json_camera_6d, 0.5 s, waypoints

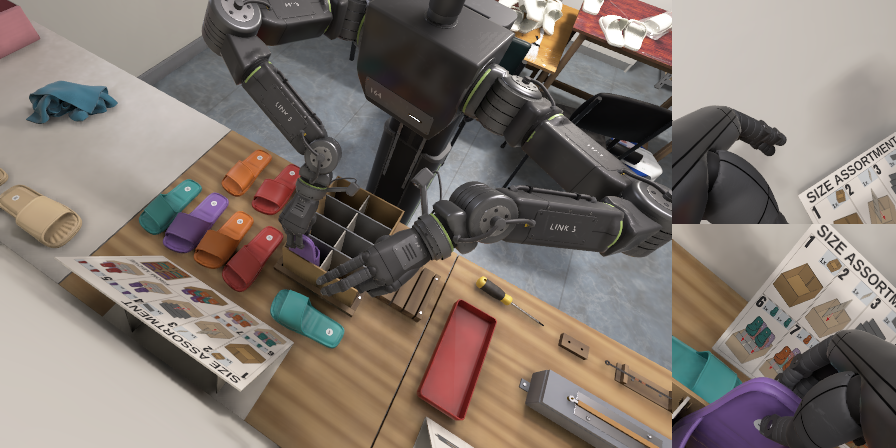R -76 35 778, -8 56 82, -51 69 -52, 7, tips 13 30 104, 20 50 105, 5 50 105, -9 36 47, -18 35 42. L 15 66 505, -67 36 65, 57 -31 76, 81, tips 13 10 103, 20 -89 105, 6 -89 105, -8 -34 55, -18 -32 50. Base. Camera 1690, 11 -51 -86
{"right": {"position": [-0.076, 0.035, 0.778], "rotation": [0.859, 0.457, -0.231, -0.506, 0.691, -0.516], "gripper": 0.007, "thumb": [0.013, 0.030, 0.104], "index": [0.020, 0.050, 0.105], "middle": [0.005, 0.050, 0.105], "ring": [-0.009, 0.036, 0.047], "little": [-0.018, 0.035, 0.042]}, "left": {"position": [0.015, 0.066, 0.505], "rotation": [-0.480, -0.877, -0.002, 0.571, -0.314, 0.759], "gripper": 0.081, "thumb": [0.013, 0.010, 0.103], "index": [0.020, -0.089, 0.105], "middle": [0.006, -0.089, 0.105], "ring": [-0.008, -0.034, 0.055], "little": [-0.018, -0.032, 0.050]}, "base": [0.000, 0.000, 0.000]}

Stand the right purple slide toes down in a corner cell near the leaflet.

{"right": {"position": [-0.076, 0.036, 0.779], "rotation": [0.859, 0.458, -0.230, -0.507, 0.691, -0.515], "gripper": 0.012, "thumb": [0.013, 0.028, 0.105], "index": [0.020, 0.052, 0.105], "middle": [0.005, 0.053, 0.105], "ring": [-0.009, 0.036, 0.047], "little": [-0.018, 0.035, 0.042]}, "left": {"position": [0.014, 0.067, 0.505], "rotation": [-0.480, -0.877, -0.002, 0.571, -0.314, 0.759], "gripper": 0.081, "thumb": [0.013, 0.010, 0.103], "index": [0.021, -0.089, 0.104], "middle": [0.005, -0.089, 0.105], "ring": [-0.008, -0.034, 0.055], "little": [-0.017, -0.032, 0.050]}, "base": [0.000, 0.000, 0.000]}
